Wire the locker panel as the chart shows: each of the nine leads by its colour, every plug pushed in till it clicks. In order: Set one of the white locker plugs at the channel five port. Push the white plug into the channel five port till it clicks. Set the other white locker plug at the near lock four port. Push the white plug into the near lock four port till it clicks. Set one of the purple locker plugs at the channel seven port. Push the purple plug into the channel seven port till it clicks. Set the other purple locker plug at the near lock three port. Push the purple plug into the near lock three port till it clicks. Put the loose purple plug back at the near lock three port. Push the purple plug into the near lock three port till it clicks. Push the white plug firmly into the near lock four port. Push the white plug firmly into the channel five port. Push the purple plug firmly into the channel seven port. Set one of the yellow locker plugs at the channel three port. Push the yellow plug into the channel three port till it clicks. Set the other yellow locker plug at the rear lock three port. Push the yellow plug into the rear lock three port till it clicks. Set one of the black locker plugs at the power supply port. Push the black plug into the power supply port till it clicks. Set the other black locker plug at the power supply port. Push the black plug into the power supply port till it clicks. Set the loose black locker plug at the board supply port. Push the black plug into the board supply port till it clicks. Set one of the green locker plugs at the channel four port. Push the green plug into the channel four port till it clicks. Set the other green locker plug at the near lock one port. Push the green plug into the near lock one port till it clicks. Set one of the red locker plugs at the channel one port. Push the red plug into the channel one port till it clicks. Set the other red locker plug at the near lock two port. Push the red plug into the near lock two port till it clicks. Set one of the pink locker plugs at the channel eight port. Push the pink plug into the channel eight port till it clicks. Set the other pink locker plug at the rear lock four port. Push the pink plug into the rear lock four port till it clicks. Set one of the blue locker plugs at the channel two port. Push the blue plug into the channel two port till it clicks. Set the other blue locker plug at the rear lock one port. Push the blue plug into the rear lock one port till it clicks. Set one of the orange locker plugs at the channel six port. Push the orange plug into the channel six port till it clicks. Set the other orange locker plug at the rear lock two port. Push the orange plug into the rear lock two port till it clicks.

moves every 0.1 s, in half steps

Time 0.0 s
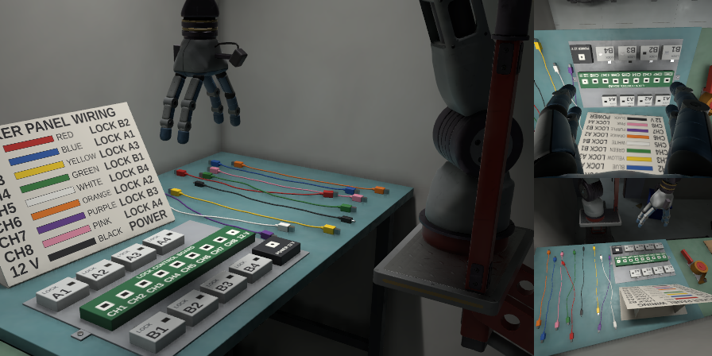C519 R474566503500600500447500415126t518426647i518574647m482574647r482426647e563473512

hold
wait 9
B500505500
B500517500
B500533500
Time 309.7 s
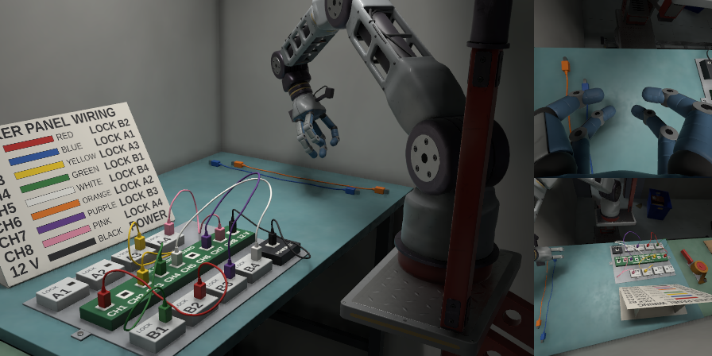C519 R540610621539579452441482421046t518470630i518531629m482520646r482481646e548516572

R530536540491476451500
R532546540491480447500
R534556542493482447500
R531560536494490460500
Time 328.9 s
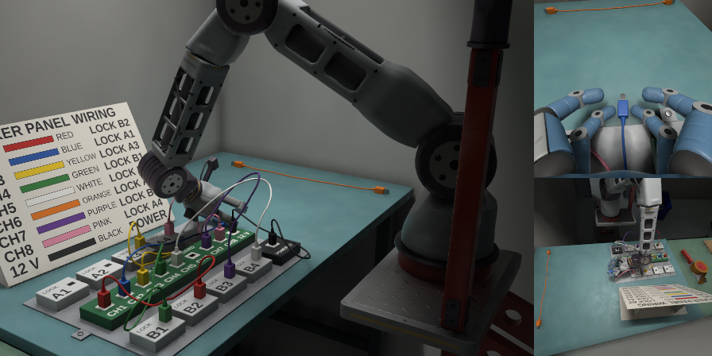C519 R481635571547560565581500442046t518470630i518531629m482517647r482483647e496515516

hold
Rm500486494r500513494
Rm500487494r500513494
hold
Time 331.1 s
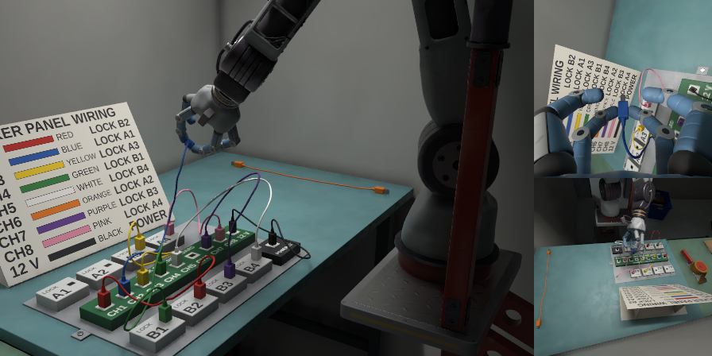C519 R465582544452569554573566480046t518470630i518531629m482513645r482486645e556470494

R452464442451488537500
R452470442442498532500
R448476443437502527500
R448478443436504521500
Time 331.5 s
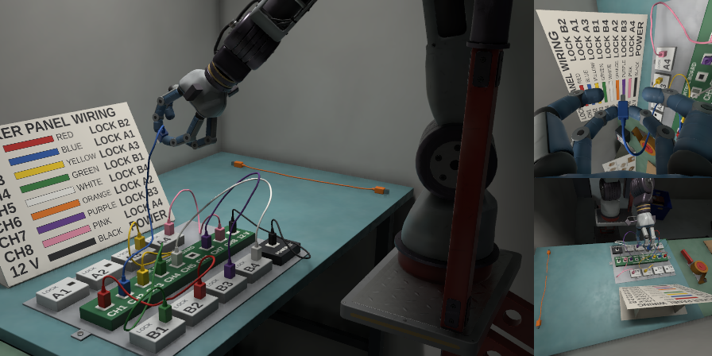C519 R454576530435573523558566452046t518470630i518531629m482513645r482486645e563469494

R445486441439502514500
R444490443442500506500
R435496438447492499500
R423504428452480490500
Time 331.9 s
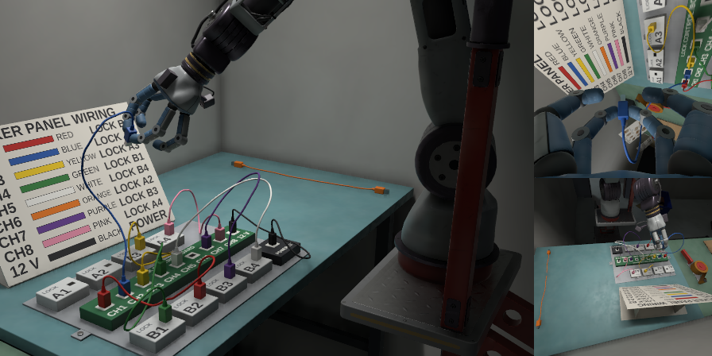C519 R442575515434574491558544431046t518470630i518531629m482513645r482486645e557470496

R416520421461470481500
R415538423472464476500
R422562430484468474500
R433586443491476477500
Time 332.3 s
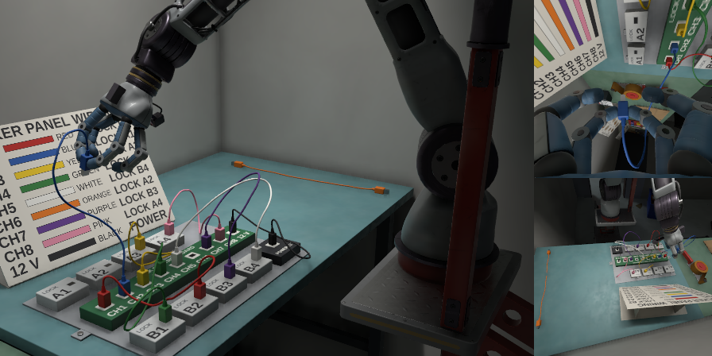C519 R426585498453581465579520442046t518470630i518531629m482513645r482486645e534479501

R449604455494484483500
R463616469494490485500
R475620479496496484500
R482622488496498484500
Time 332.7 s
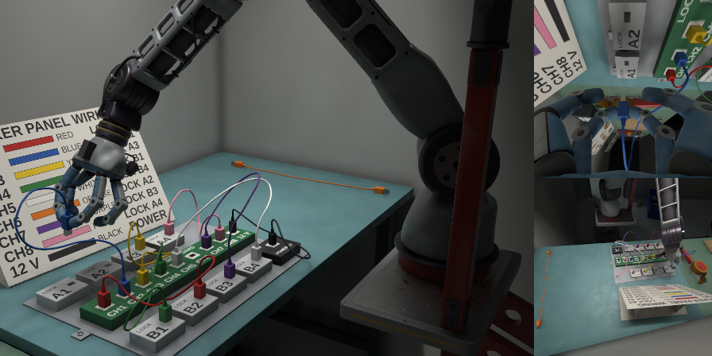C519 R419610492467585459584507446046t518470630i518531629m482513645r482486645e512493503

R491608493496498486500
R496586499499500490500
R500552500499500494500
R500524500
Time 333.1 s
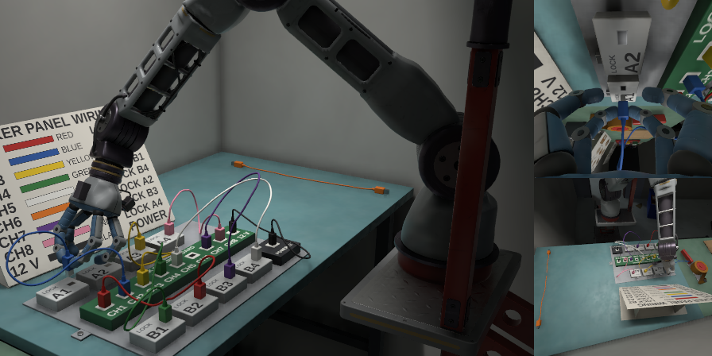C519 R419626491473586457585500447046t518470630i518531629m482513645r482486645e501504505

hold
hold
hold
hold
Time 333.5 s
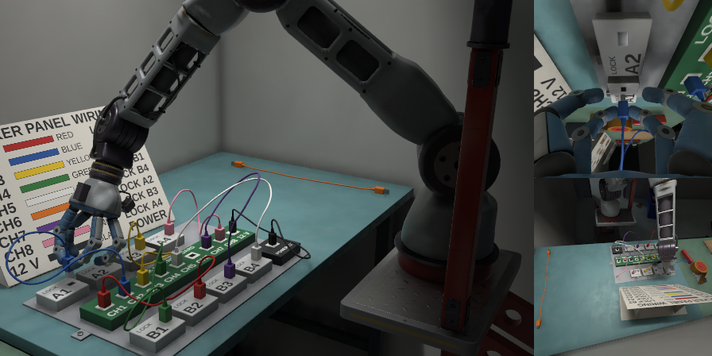C519 R418626491473586457585500447046t518470630i518531629m482513645r482486645e501505505

Rm500494500r500507500
Rm500487494r500513494
hold
Rm500486493
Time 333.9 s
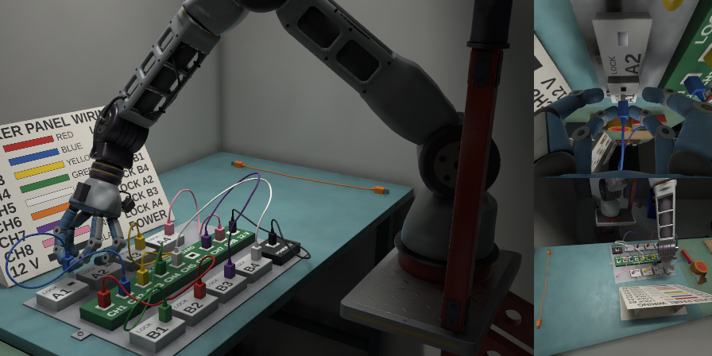C519 R418626491473586457585500447046t518470630i518531629m482514645r482487645e501505505

Rr500513494
hold
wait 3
R502504502496500499500
R502510502494500499500
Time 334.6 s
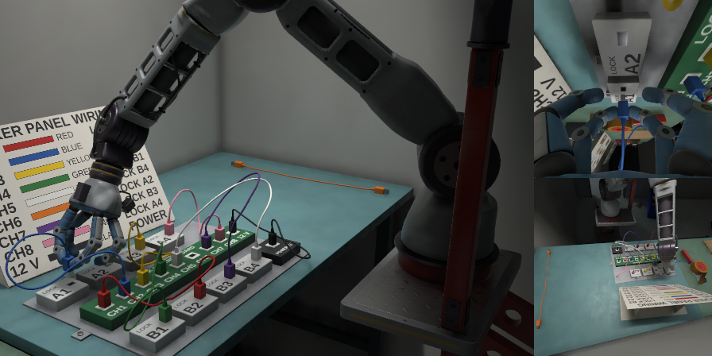C519 R419626491473586456585499447046t518469630i518531629m482513645r482487644e501505505

R502514502
R502514500
R500516500
R500516498
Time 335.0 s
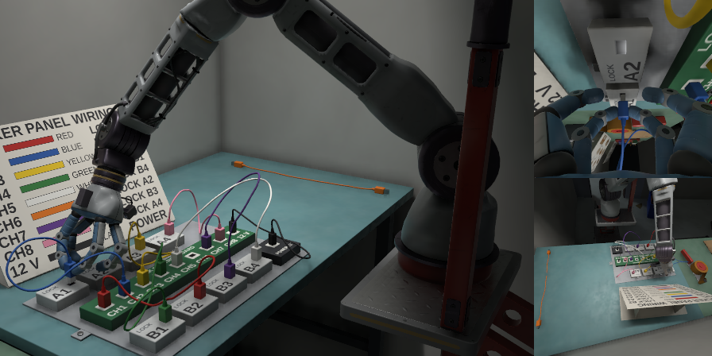C519 R419630492473585455585498447046t518469630i518531629m482513645r482487644e499507506

R500518498
R500518498
R500514498
R500508498
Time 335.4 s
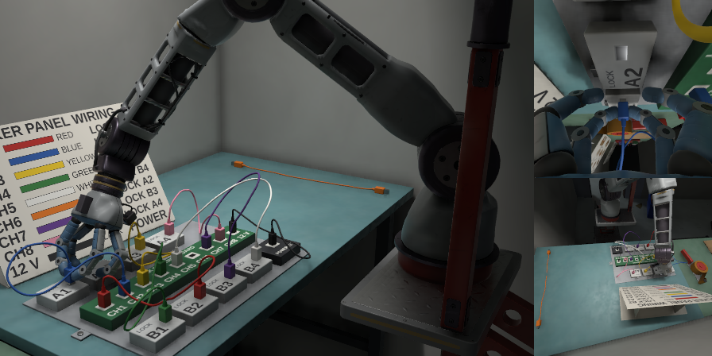C519 R419632491473585454585499447046t518469630i518531629m482513645r482487644e498509506

hold
hold
Rm500508500r500492500
Rm500506499r500494499
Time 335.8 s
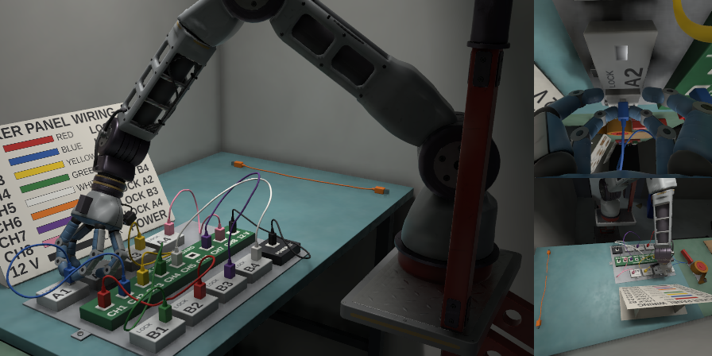C519 R419632491473585454585499447046t518469630i518531629m482515644r482485644e498509506

Rr500494498
Rm500506500r500494500
Rm500502501r500498502
Rm500501502r500500502
Rm500499502r500502502
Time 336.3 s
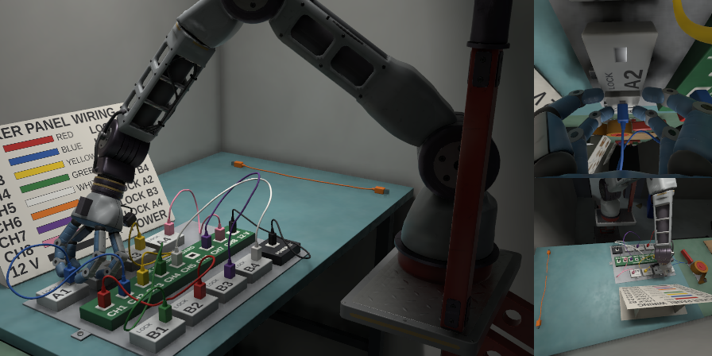C519 R419633491473585455585498447046t518469630i518531629m482521645r482479645e498509506

Rr500501502
Rm500499501r500501502
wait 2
R498474500
R498450500
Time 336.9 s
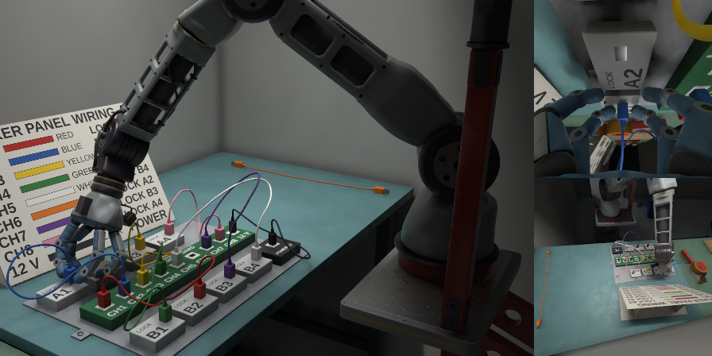C519 R419631491473585455585498447046t518470630i518531629m482520646r482481647e498508506

R500460500
hold
R500500498
hold
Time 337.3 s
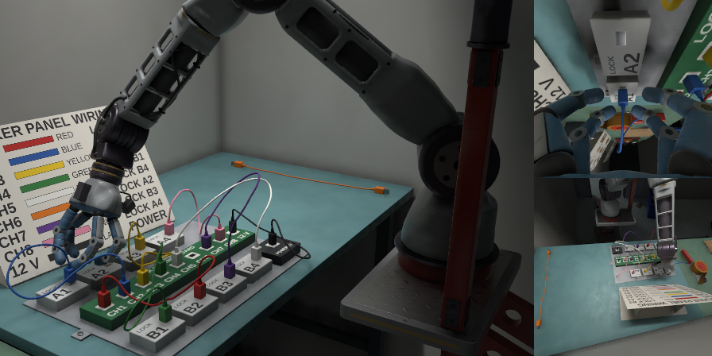C519 R419626491473585455585498447046t518470630i518531629m482520646r482481647e501505505

hold
hold
Rm500493501r500508500
hold
Rm500492500r500508500
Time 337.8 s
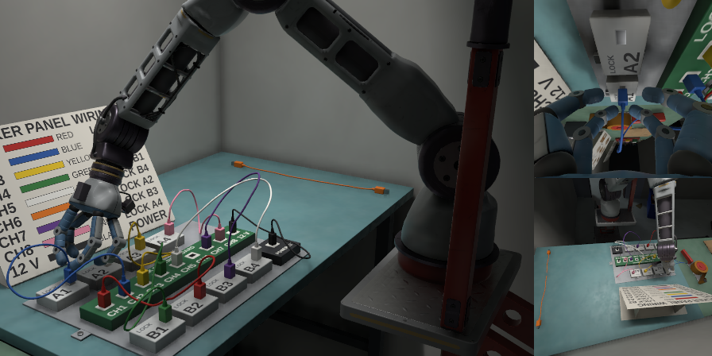C519 R418626491473585455585498447046t518470630i518531629m482515647r482487647e501505505

Rm500490498r500509499
hold
hold
Rm500495499r500504498
Rm500492498r500507497
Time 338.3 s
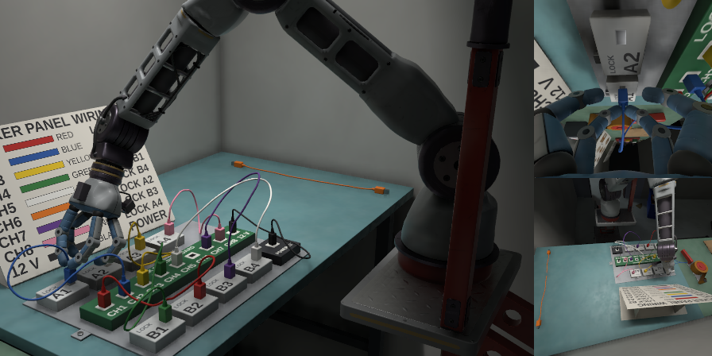C519 R418626491473585455585498447046t518470630i518531629m482509646r482491647e501505505

Rm500489496r500509495
Rm500488495r500511495
Rm500487494r500512494
Rm500487494r500513494
hold
R498508500
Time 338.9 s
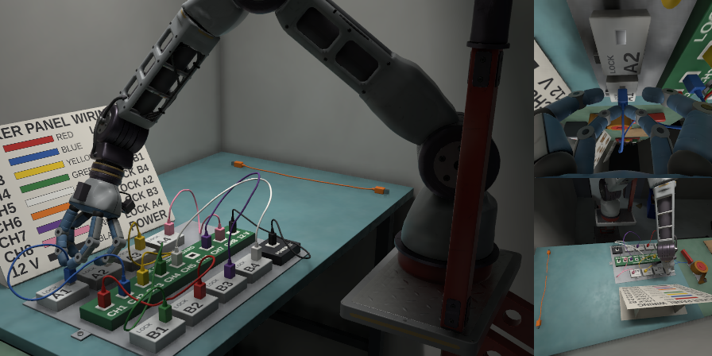C519 R419626491473585455585498447046t518469630i518531629m482508646r482491646e501505505

R498514500
R500520500
R500524498m500497499r500505499
R500522498m500495499r500507499
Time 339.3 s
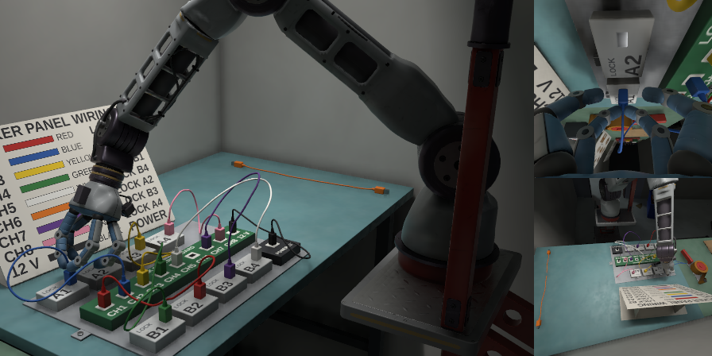C519 R418628491473585454585499447046t518469630i518531629m482508646r482492646e499507506

Rm500493498r500509498
R502508500m500491498r500509498
R504500501r500510497
Rr500511496
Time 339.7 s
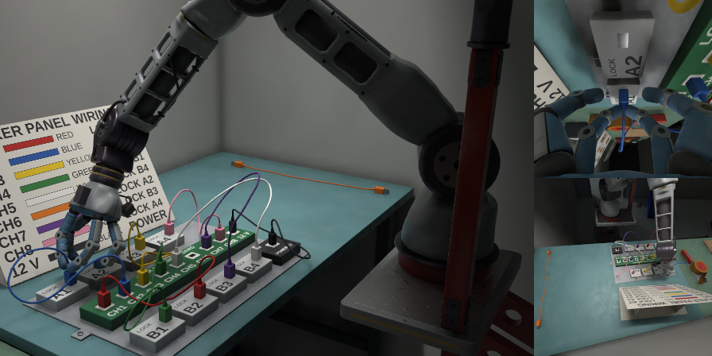C519 R418627491473585454585499447046t518469630i518531629m482509647r482492647e500506506

hold
R500502500m500495497r500503497
Rm500493496
Rm500506499r500494499
Rm500506499r500494499
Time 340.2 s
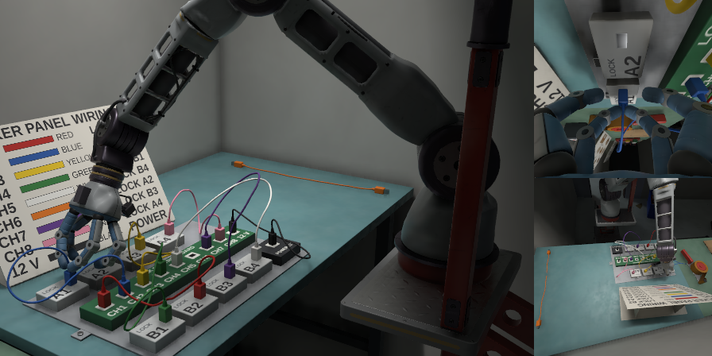C519 R418628491473585455585498447046t518470630i518531629m482509646r482491646e500506506

Rm500506499r500493499
Rm500509501r500491501
Rm500507501r500494501
Rm500505501
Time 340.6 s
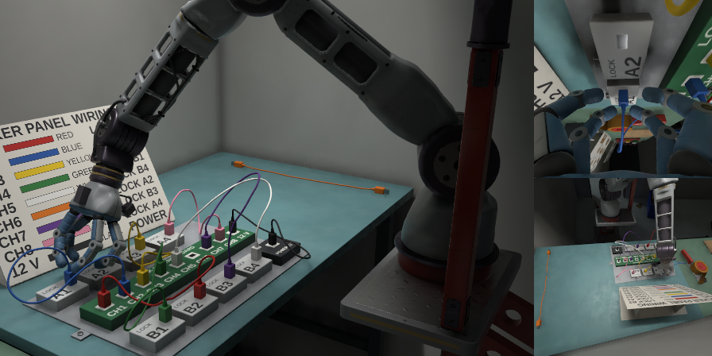C519 R418628491473585455585498447046t518469630i518531629m482517646r482483646e500506506

Rm500501501r500499501
hold
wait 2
R507476509500502502500
R517450522501506504500
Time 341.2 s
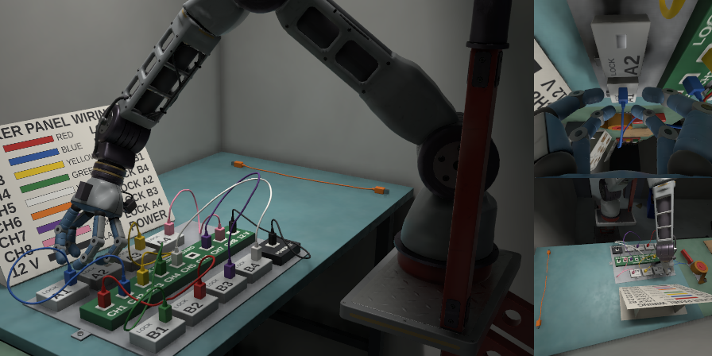C519 R419624493472585455584499446046t518470630i518531629m482519647r482481647e501505506

R530422540503510508500
R542410555503514510500
R554408567508522515500
R561424578512528516500
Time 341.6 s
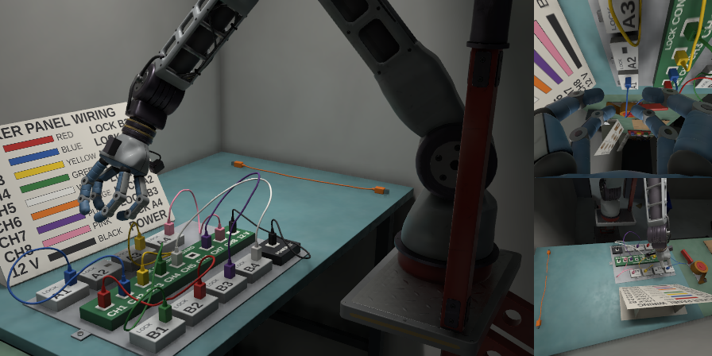C519 R429606506458583464575510435046t518470630i518531629m482519647r482481647e517490507

R568442585518532516500
R573458591522532515500
R577468590530528512500
R579478592537524505500
